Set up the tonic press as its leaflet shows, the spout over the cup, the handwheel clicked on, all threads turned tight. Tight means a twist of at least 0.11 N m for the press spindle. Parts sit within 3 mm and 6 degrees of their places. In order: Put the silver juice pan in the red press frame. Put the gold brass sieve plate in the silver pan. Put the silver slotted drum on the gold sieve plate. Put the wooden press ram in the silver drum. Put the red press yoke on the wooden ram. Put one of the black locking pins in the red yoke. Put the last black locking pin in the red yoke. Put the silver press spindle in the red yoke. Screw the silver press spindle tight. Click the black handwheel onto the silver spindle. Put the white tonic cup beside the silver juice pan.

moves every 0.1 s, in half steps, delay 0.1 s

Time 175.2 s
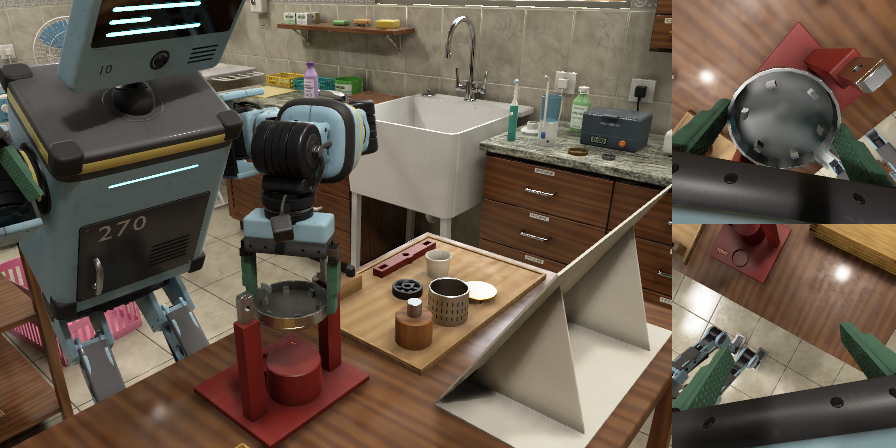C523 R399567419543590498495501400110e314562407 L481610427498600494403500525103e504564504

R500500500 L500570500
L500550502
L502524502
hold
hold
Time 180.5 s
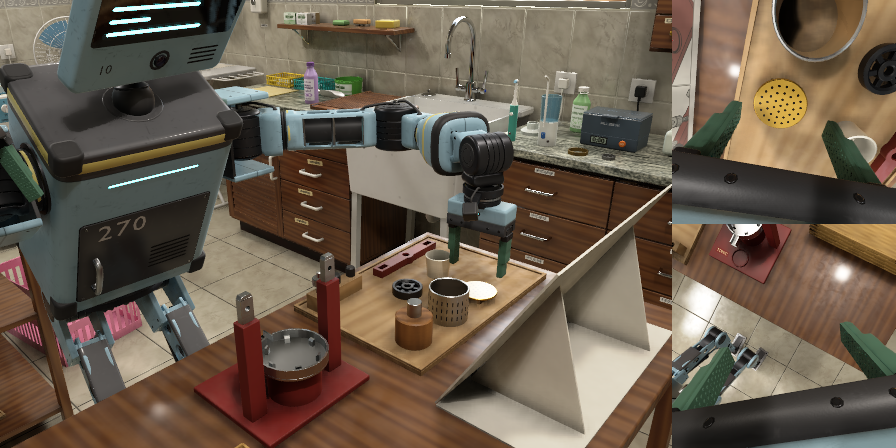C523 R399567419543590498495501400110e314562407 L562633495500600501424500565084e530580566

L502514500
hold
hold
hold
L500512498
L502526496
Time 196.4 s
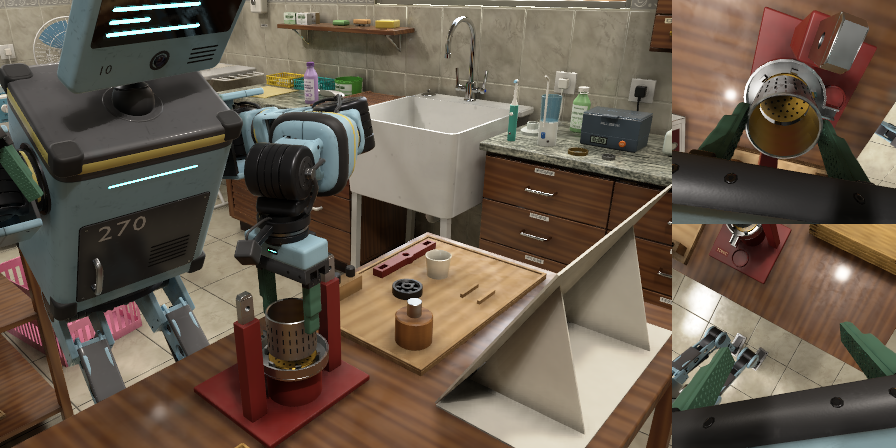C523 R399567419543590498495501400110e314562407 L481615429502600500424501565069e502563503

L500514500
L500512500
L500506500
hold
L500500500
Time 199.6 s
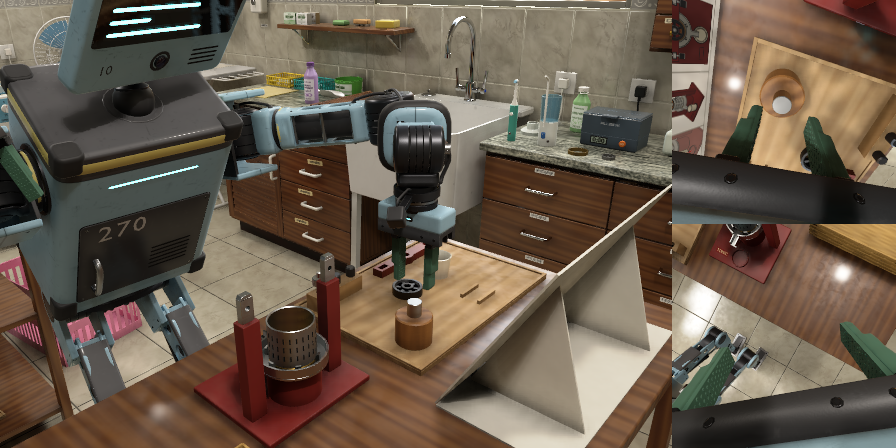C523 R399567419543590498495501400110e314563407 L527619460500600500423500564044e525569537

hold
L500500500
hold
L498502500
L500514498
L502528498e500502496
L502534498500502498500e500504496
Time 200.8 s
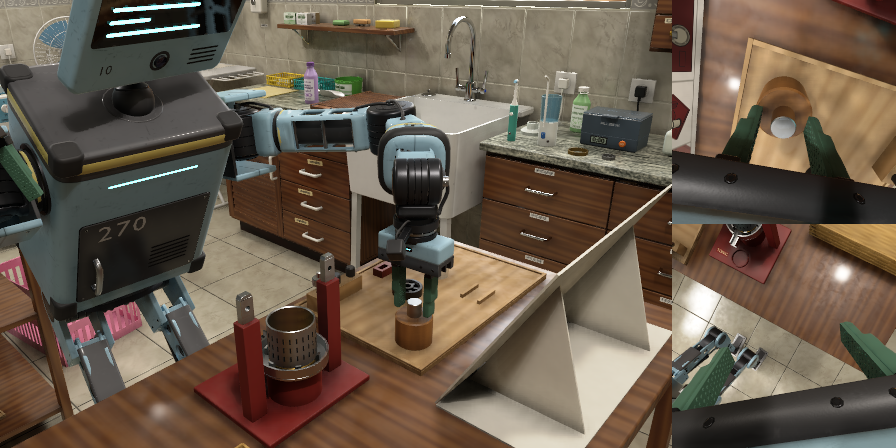C523 R399567419543590498495501400110e314562407 L527630460501600501424500565044e525572537

hold
L500504500500500500460
L500500500500500500460
L500498500500500500460
L500500500500500500473
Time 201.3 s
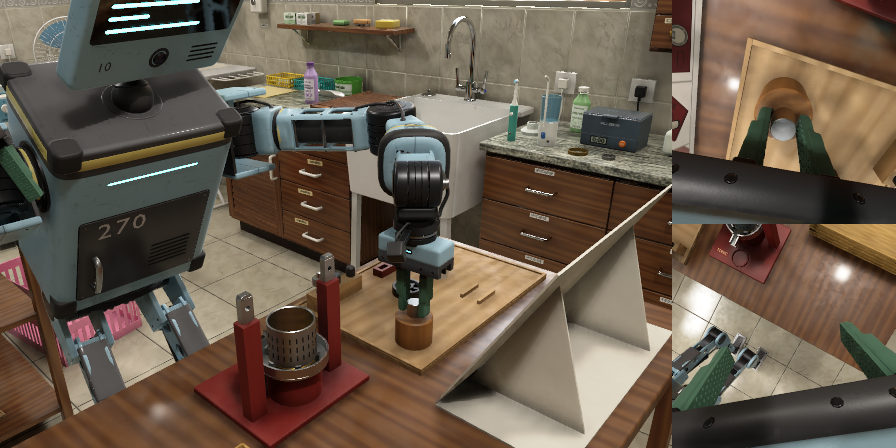C523 R399567419543590498495501400110e313562408 L527630460501600500424500565023e525573537

hold
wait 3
L500478500
L500452500
L498422500
L496404498
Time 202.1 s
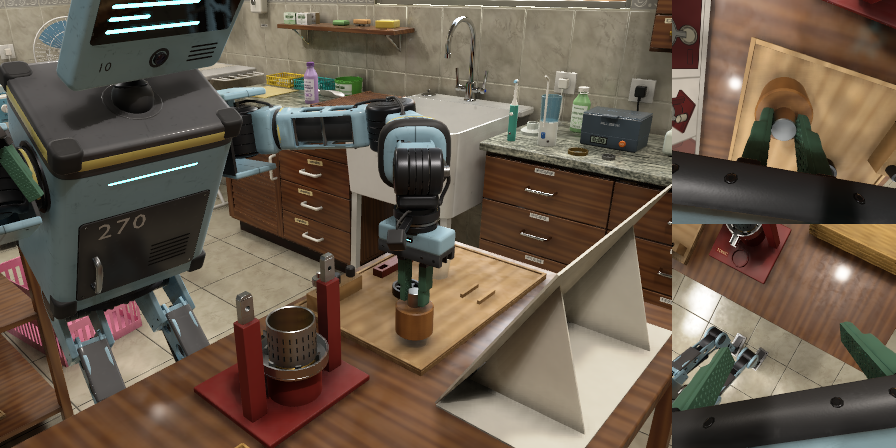C523 R399567419543590498495501400110e313562408 L528621460501600500424500565023e525569537

L494394496e488450490
L492394494e484448487
L484394493e479448481
L478396487e473446475
L463404477
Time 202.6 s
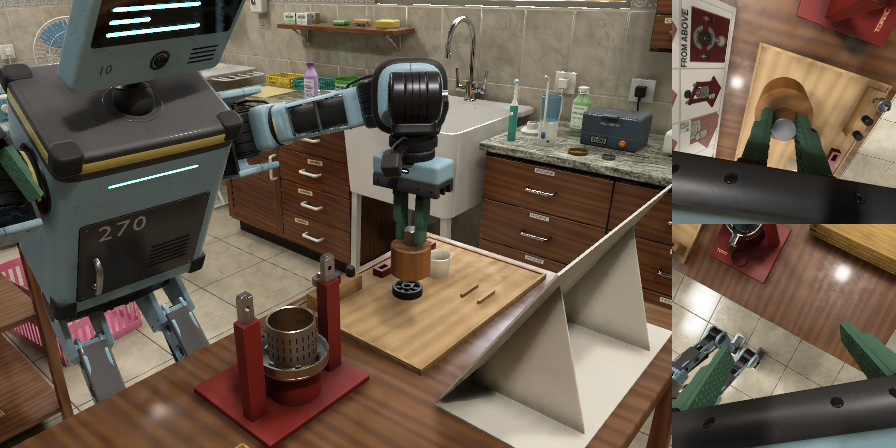C523 R399567419543590498495501400110e314562407 L524592457501600501424500565023e520555532

L449418468
L434438456
L422458449
L414474445e450476444
L412486445e448480444
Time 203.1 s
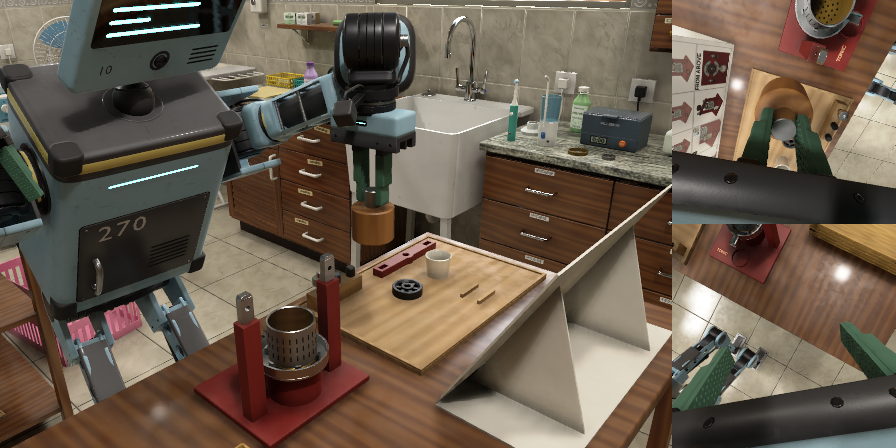C523 R399567419543590498495501400110e314562407 L506577445501600501424500565023e508546518

L412496445e448492444
L414508445500500502500e446500444
L420526449e454510452
L432546456e467516461
L457566471
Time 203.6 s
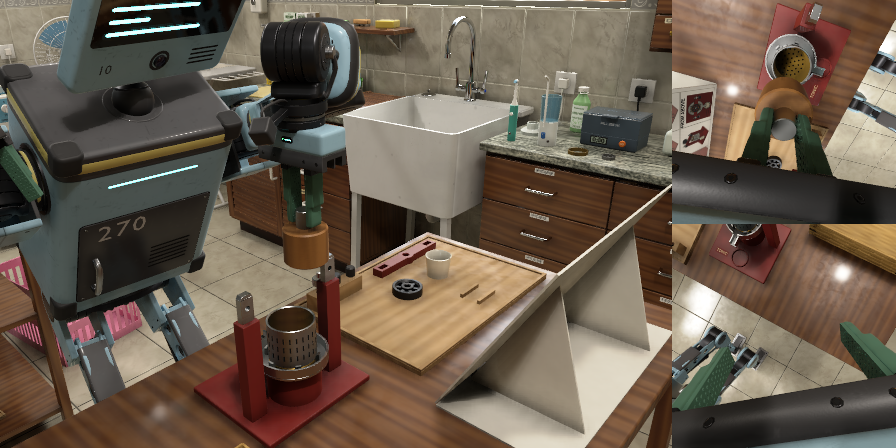C523 R399567419543590498495501400110e314562407 L485580432501600501424500564023e497546506

L477576485
L492566494
L498548500
L500524502
hold
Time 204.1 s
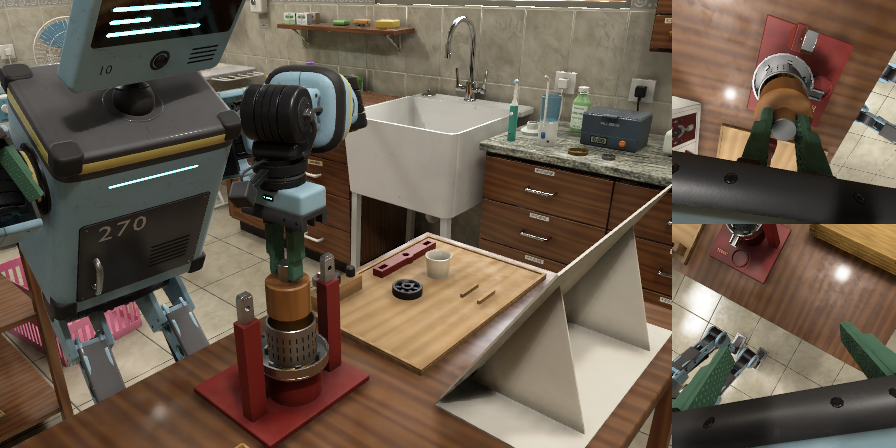C523 R399567419543590498495501400110e314562407 L480597429500600501424500565023e498555503

hold
L502502498
L504506498500500498500
L502510498
L500512500
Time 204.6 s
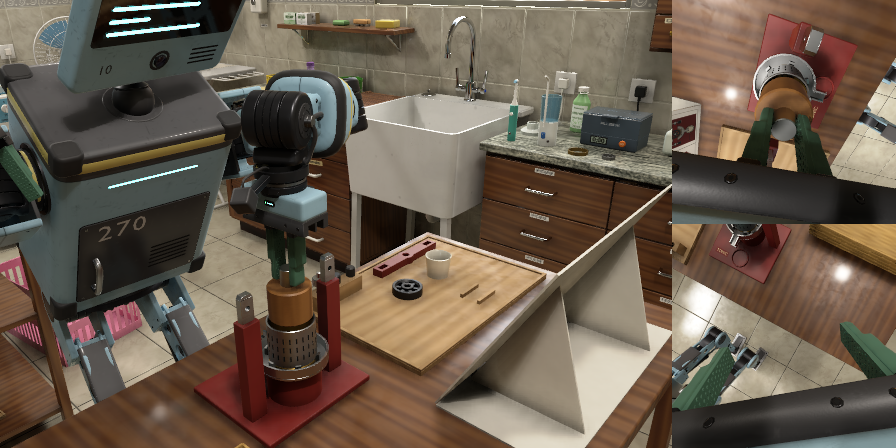C523 R399567419543590498495501400110e314562407 L481598428501600500424501565023e498555503

L500518500
L500524500
L498534500
L500540500e508512504
L500542500
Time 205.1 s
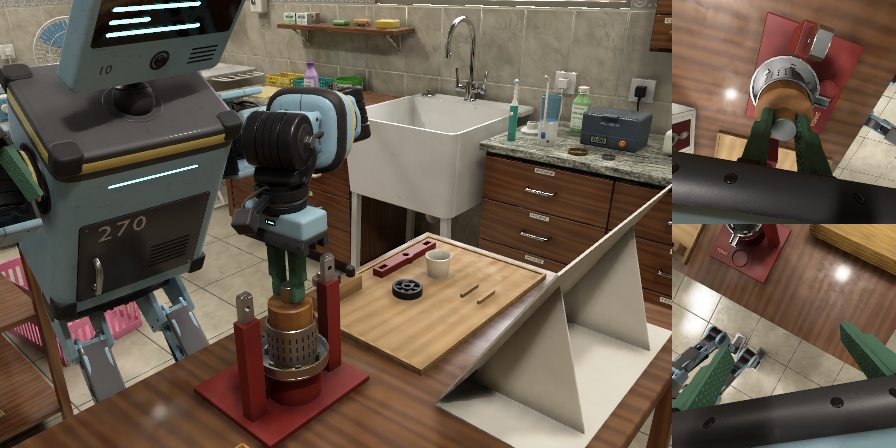C523 R399567419543590498495501400110e314562407 L481607429501600501424501565023e500559503

L500540500
L500532500
L500518500
L500508502
hold
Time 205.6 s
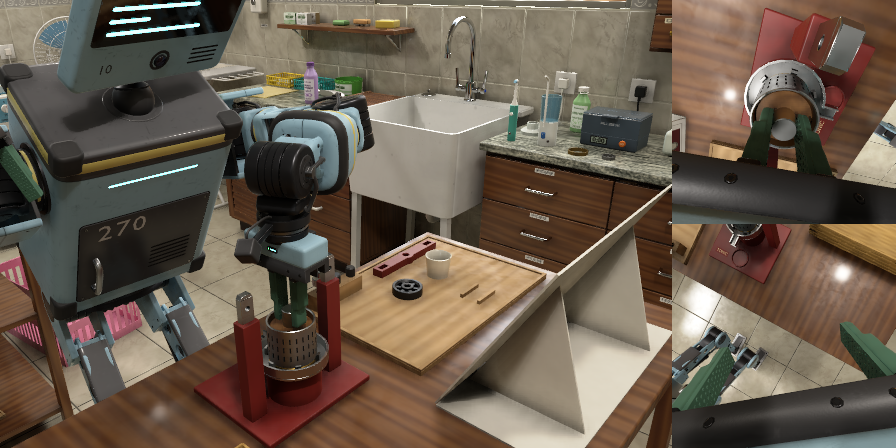C523 R399567419543590498495501400110e314562407 L481614429501600500424501565023e501562503

hold
hold
L500500500500500500513
hold
hold
hold
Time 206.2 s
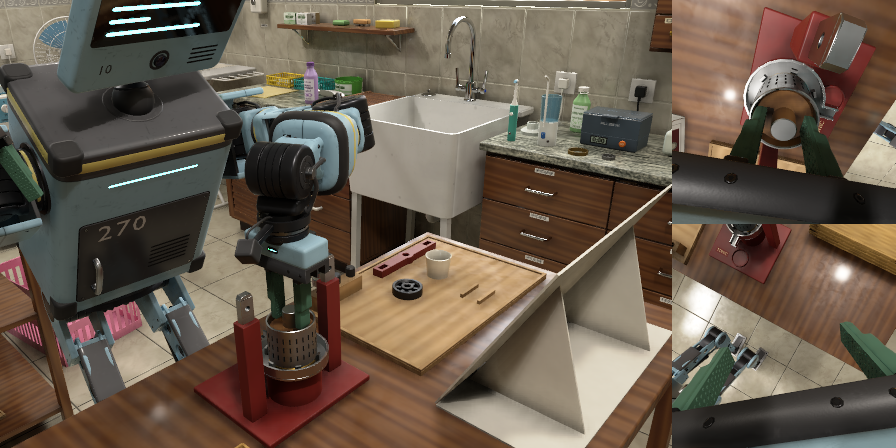C523 R399567419543590498495501400110e314562407 L481614429501600500424500565036e501563503

L500488500
L500468500
L500440500
L502416504
L511410524e501452520
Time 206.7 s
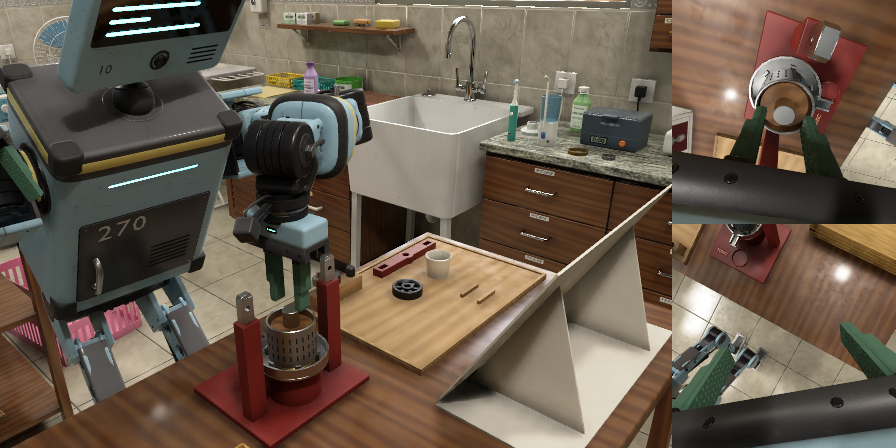C523 R399567419543590498495501400110e314562407 L481602429501600500424501565036e500557503

L526424551500502500500e528456545
L539450575500502500505e550470564
L545474589500502500500
L547494594
L547504594
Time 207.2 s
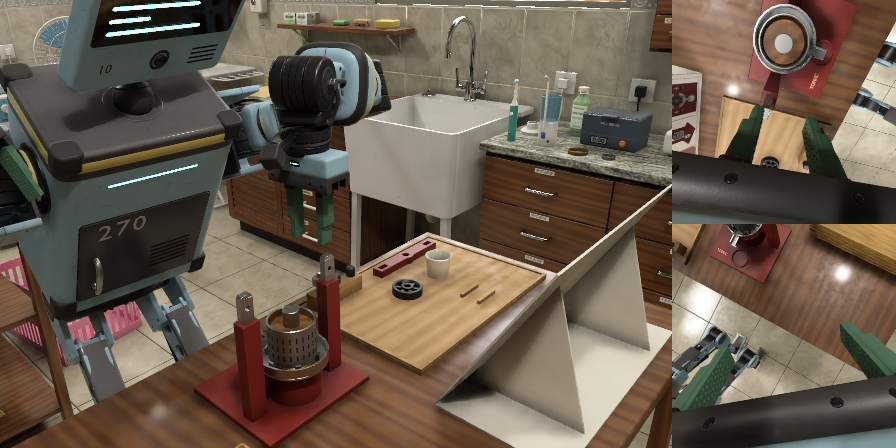C523 R399567419543590498495501400110e314562407 L491590449502600500425501566041e513551521

L547512594502502500500e553510594
L549518594e547514596
L547522594502502502500e541522593
L547528592e535526595
L547530590500502500500e527526595
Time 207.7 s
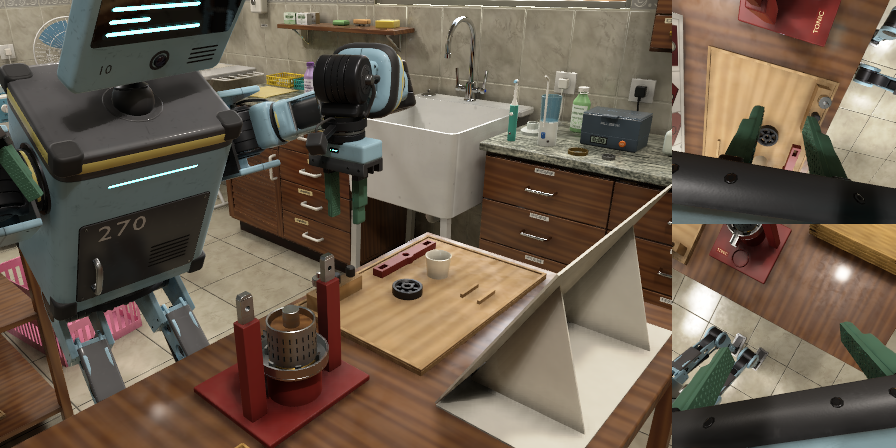C523 R399567419543590498495501400110e314562407 L504595475501600500426501567041e525556548

L545532591e521530597
L545532591502502500500e513528598
L547532590502502500500
L545534591
L545538589500502500500
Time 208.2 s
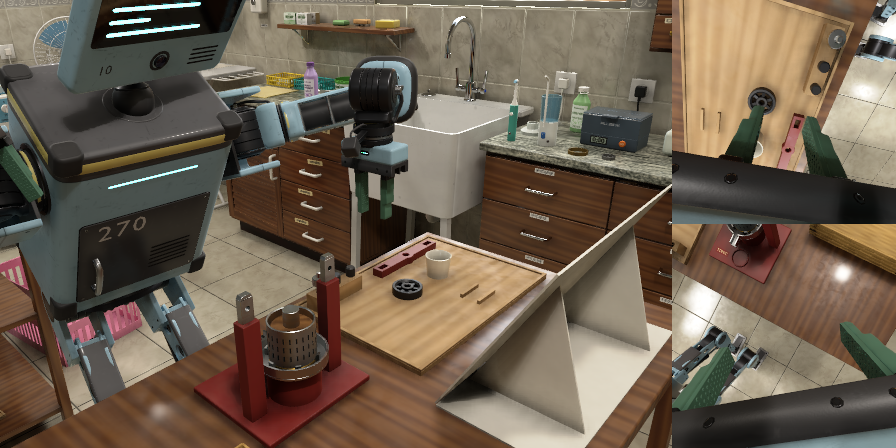C523 R399567419543590498495501400110e314563407 L516604500501600500427501568041e528564575

L545542587
L543546585502502500500
L541552583
L541560579
L536570569
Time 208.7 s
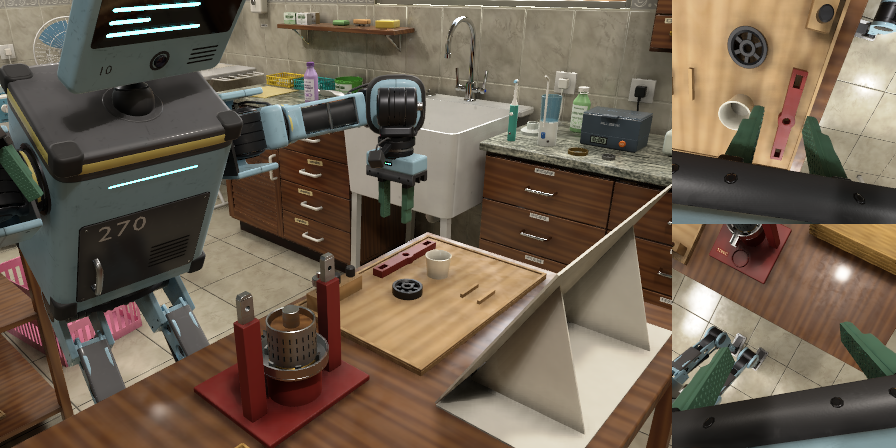C523 R399567419543590498495501400110e314563407 L528617523501600500428500569041e522575599

L530580555
L519574539500502498500
L511558520
L504536508
L502516502
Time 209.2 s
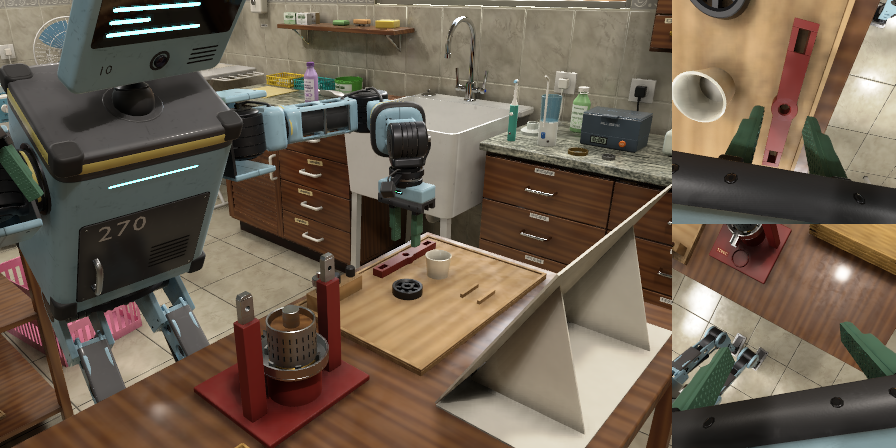C523 R399567419543590498495501400110e314562407 L532634532501600500429501570041e517579608

hold
hold
hold
L500518500502500502500
L500536502
L500540502
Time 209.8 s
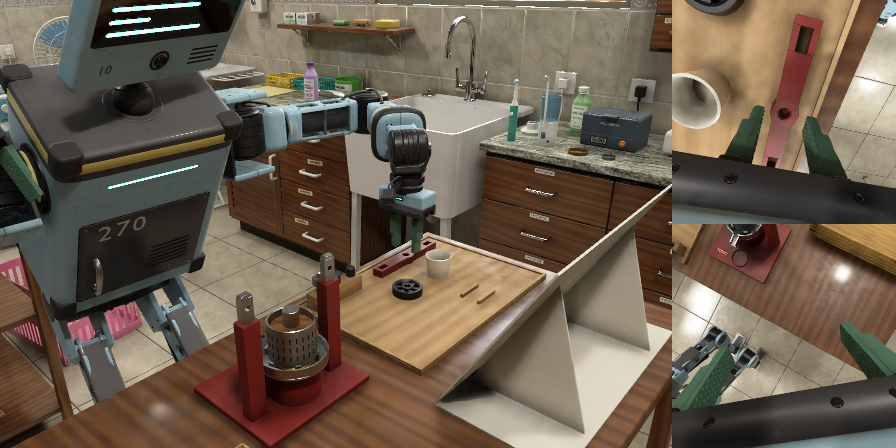C523 R399567419543590498495501400110e314562407 L532639533500600501429499570041e517580608

L500532500
L500518500
L500506500
hold
L498500500500500502460
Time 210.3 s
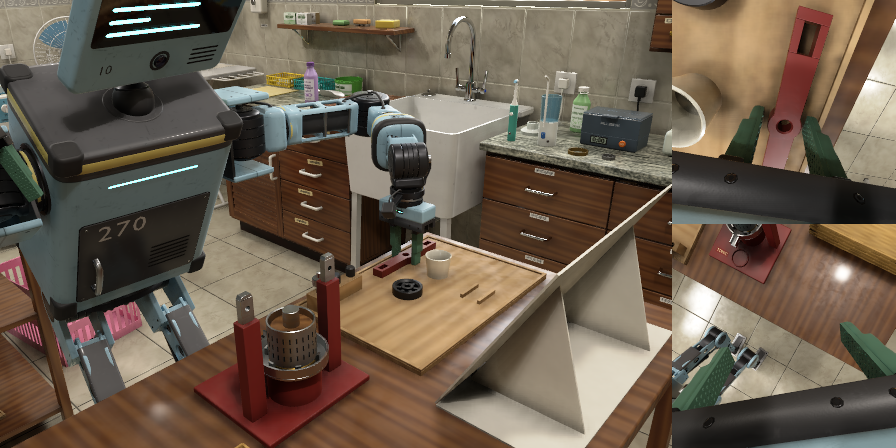C523 R399567419543590498495501400110e314562407 L532643533500600501429499570041e517581608

hold
L500500500
hold
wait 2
L500478500
L500450498
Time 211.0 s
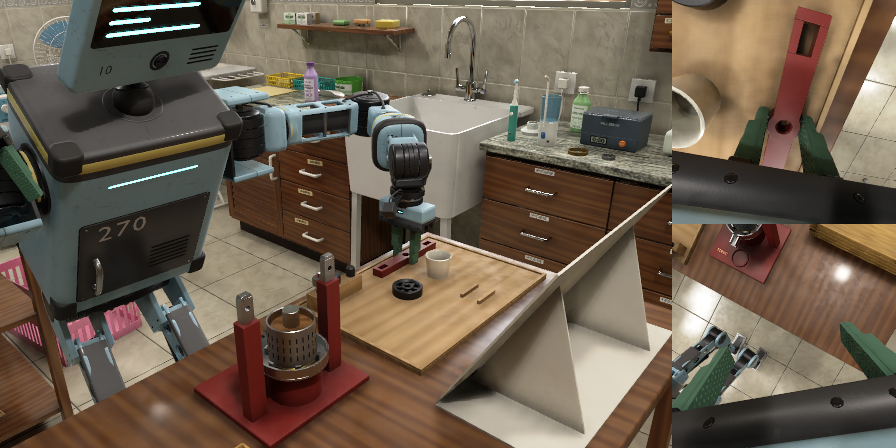C523 R399567419543590498495501400110e314563407 L532642533499600501429499570031e517581608

L496420490
Re502500500 L489400480e509476484
L481398463
L474406445
L466418431
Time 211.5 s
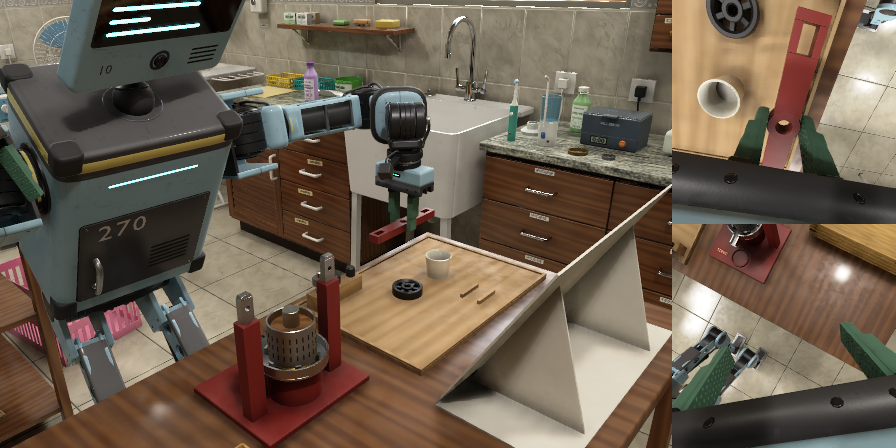C523 R399567419543590498495501400110e314563407 L528618525500600501428499570031e521575601

L461426423
L459438419e525462415
L457446413e519458411
L455452409e513458406
L453456410e507464402
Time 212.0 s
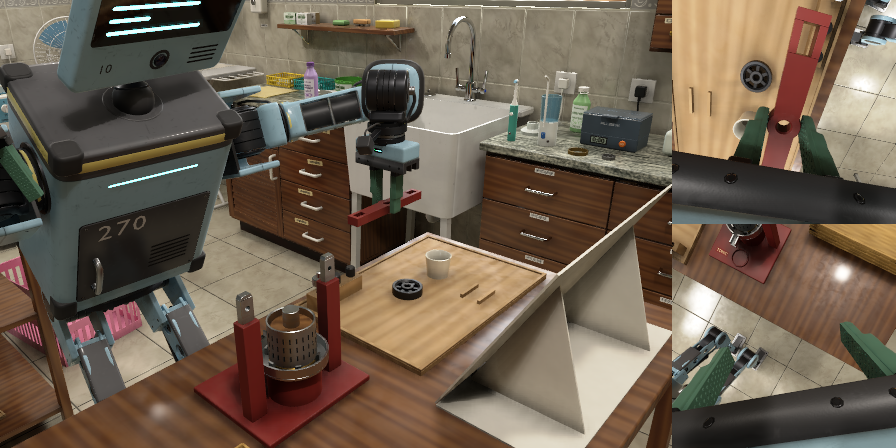C523 R399567419543590498495501400110e314563407 L517602502500600502428499570031e528564576

L453456408498500500500e499462402
L453460408e491462400
L453464408e485468400
L453468406e479472403
L453474406e471472403
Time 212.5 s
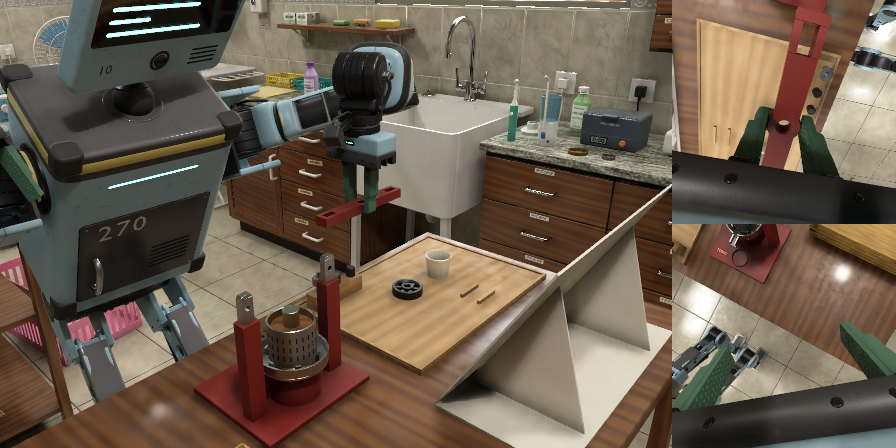C523 R399567419543590498495501400110e314562407 L505592476500600501428499570031e525555548

L451480404e465478403
L451488404e459486403
L453494402e453490408
L453498402e445492408
L453500404e439496410
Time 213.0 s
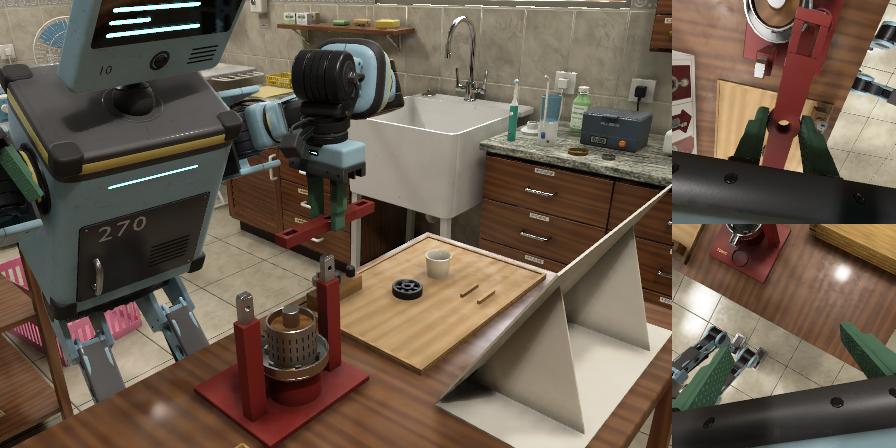C523 R399567419543590498495501400110e314563407 L491589449500600501428499570031e513551521

L453504406e433500416
L457506411498500502500e431504422
L468512435e448510444
L481518459e467510465
L493512482
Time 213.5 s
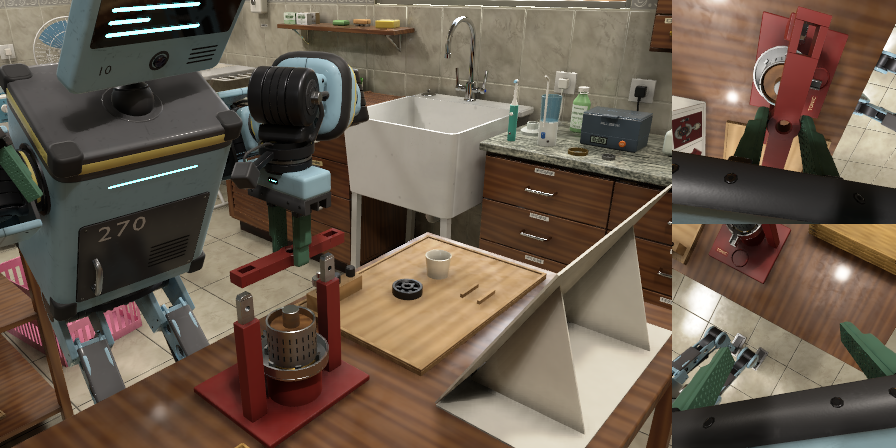C523 R399567419543590498495501400110e314562407 L481592429499600501428499570031e497552503

L500502496
hold
hold
L500500502502500498500
hold
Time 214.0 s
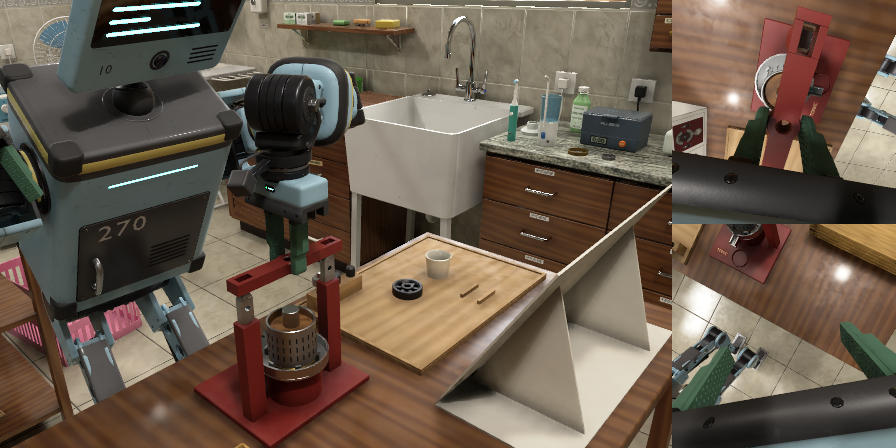C523 R399567419543590498495501400110e314563407 L481593428499600500428499570031e497553503

L498502502502500498500
L498506502
L498510500
L500512500
L500516502
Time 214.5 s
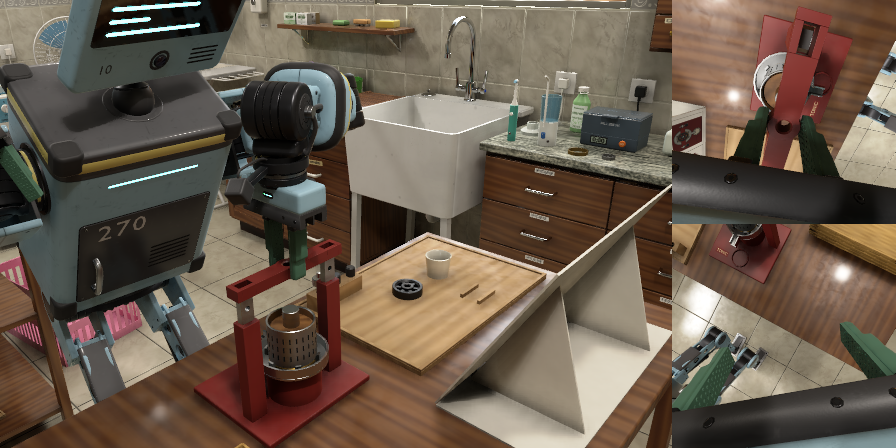C523 R399567419543590498495501400110e314563407 L481596429501600502428499570031e497554502

L500522502
L500528502
L500532502
L500526504
L500516502
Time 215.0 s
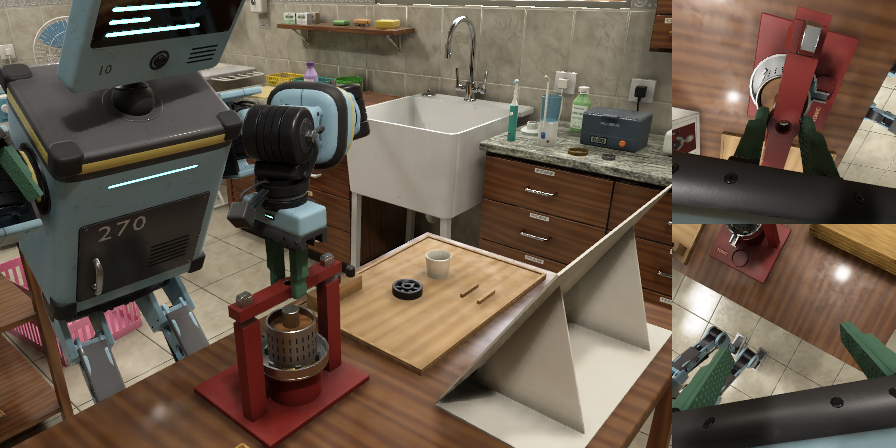C523 R399567419543590498495501400110e314563407 L481603429500600501428499570031e499557503

hold
L500500502
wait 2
L500502502500500500510
hold
L500500502
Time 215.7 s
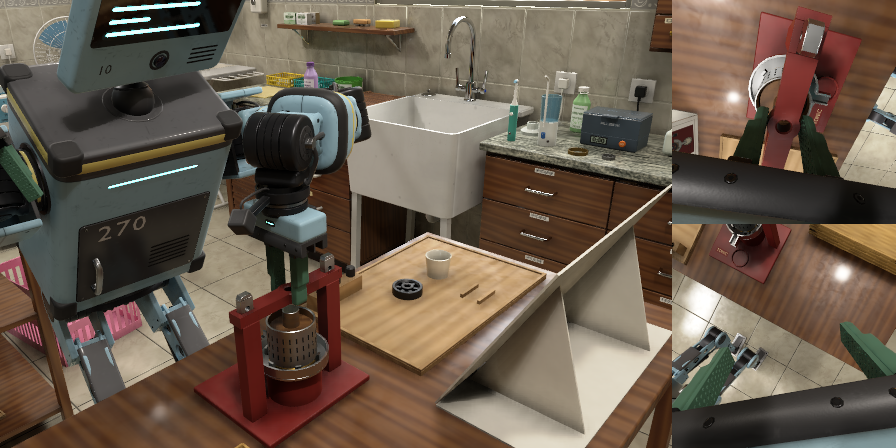C523 R399567419543590498495501400110e314563407 L481605429501600501428500570041e500559503

hold
L498488500
L500468500
L504446514502498498500e494466508
L511434540504494496500e507452524
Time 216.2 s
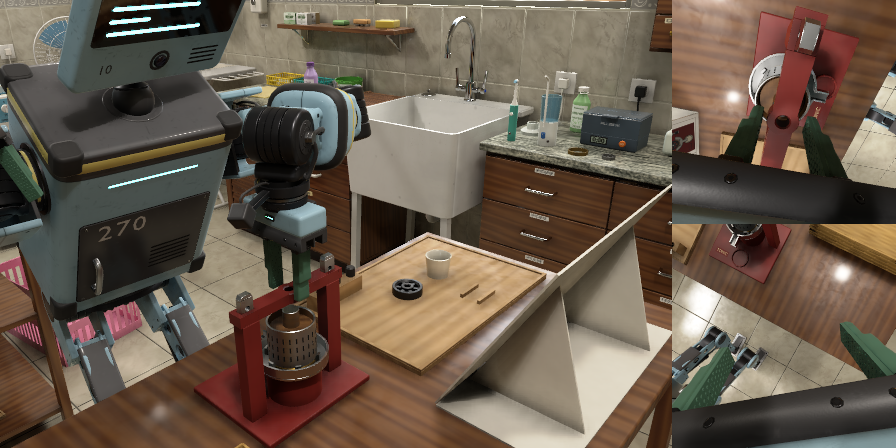C523 R399567419543590498495501400110e314563407 L481602429500600501428499570041e500557503

L520442569508490494488
L527466593510486494500
L532486603512484494500e553482572
L534496605514484492500e543470577
L532504607514484492500e539472579
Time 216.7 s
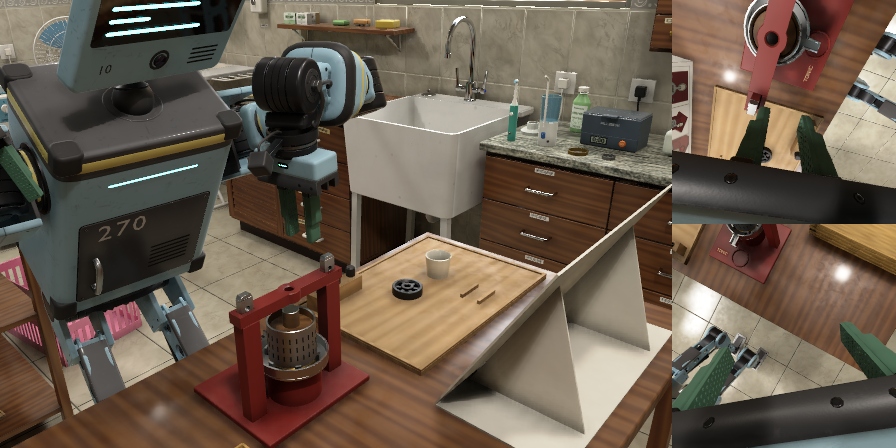C523 R399567419543590498495501400110e314563407 L487590452506599510420499561029e510546521

L530512607514484494500e539488577
L532524605514484494500e539502575
L531532601512484494500e537510573
L529540599512484492500e532514571
L529548597512486492500e530522569
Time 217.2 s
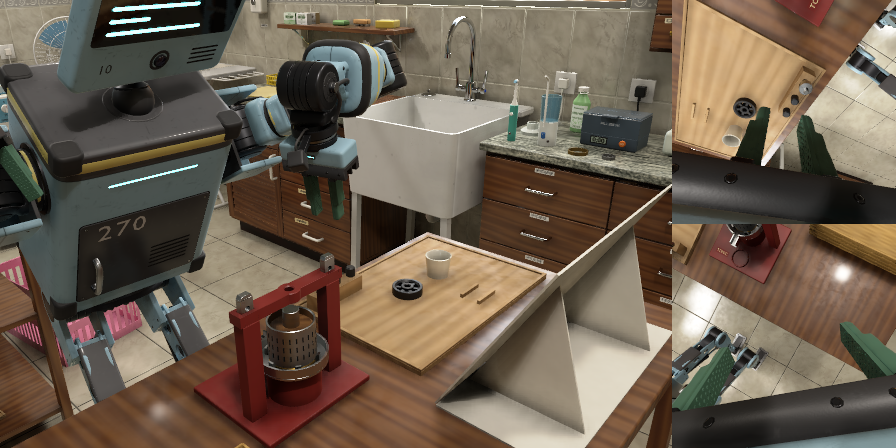C523 R399567419543590498495501400110e314563407 L496595480511597522412499548029e520546542

L527558587512488494500e528528563
L523572577510488496500e524534553
L518584561508490496500e519538539
L514592544506492496500e517542523
L509582526e512536512
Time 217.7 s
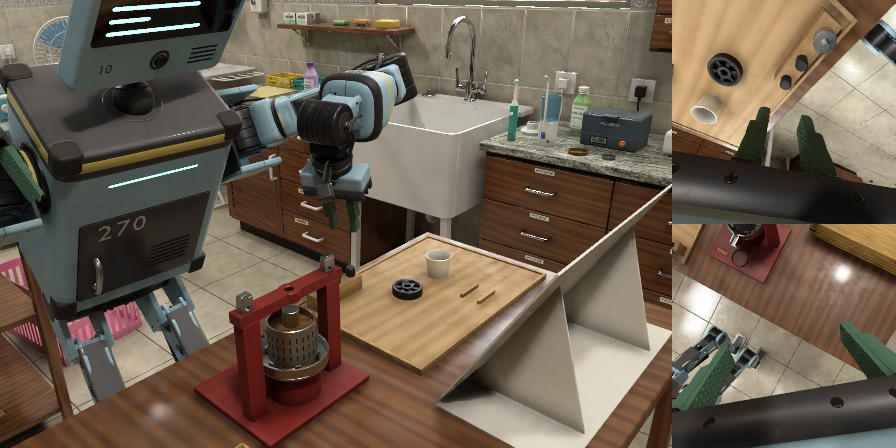C523 R399567419543590498495501400110e314563407 L502614501514594531408501538029e526556555

L504562512502498500500
L500538504
L498516500
hold
L500500500
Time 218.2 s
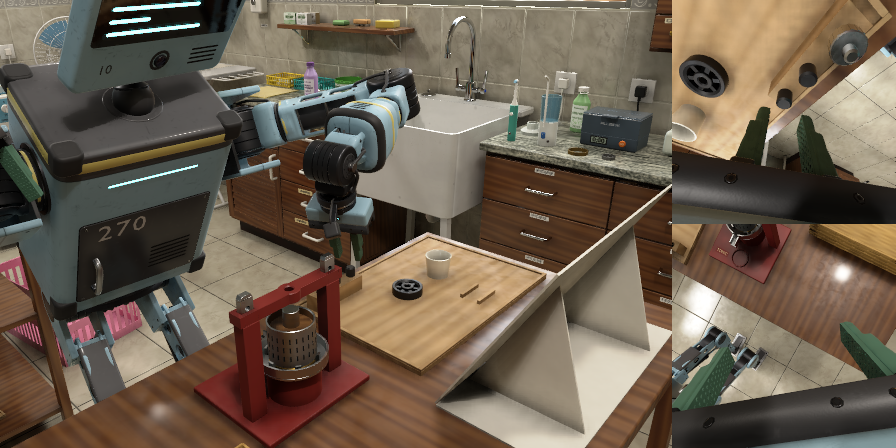C523 R399567419543590498495501400110e314563407 L502626504514594533407501537029e527560555

hold
L502506500
L504518500
L504528500
L502530500500502502500
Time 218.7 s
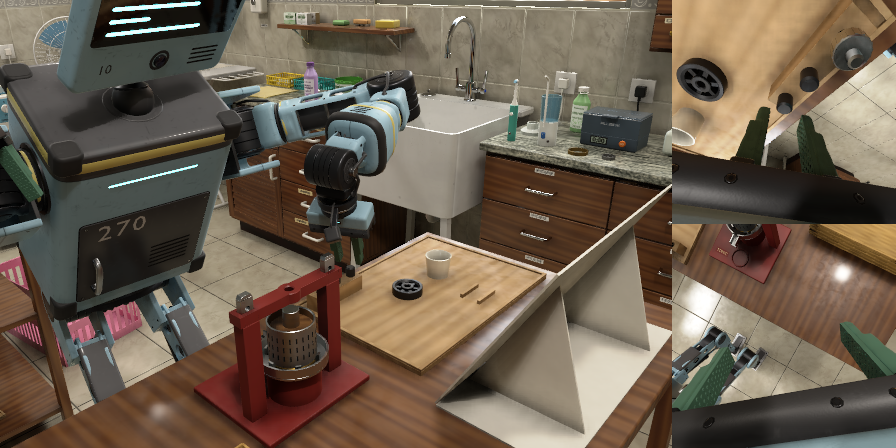C523 R399567419543590498495501400110e314563407 L503630504514594532407501537029e528562555

L500528500
L500524500500500500500
L500516500
L500508500
hold
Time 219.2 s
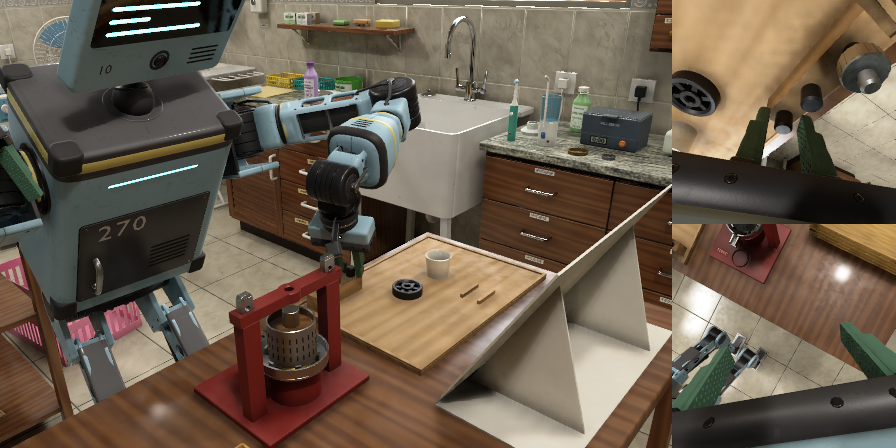C523 R399567419543590498495501400110e314563407 L503635504513594533407500537029e528565554

hold
L500500500500500500470
hold
hold
hold
hold
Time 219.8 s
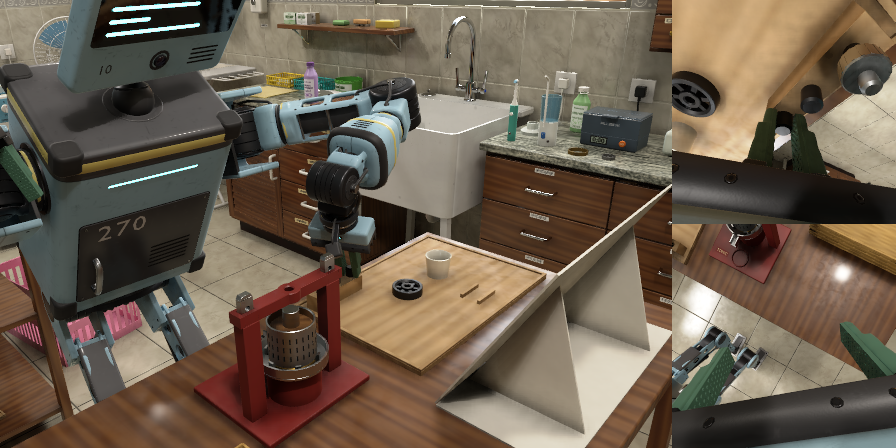C523 R399567419543590498495501400110e314563407 L503635504513594533407500537016e528565554

hold
L500480500
L500460500
L500452500496498498500
L500450498492496498500e495472516
L496446490484490497500
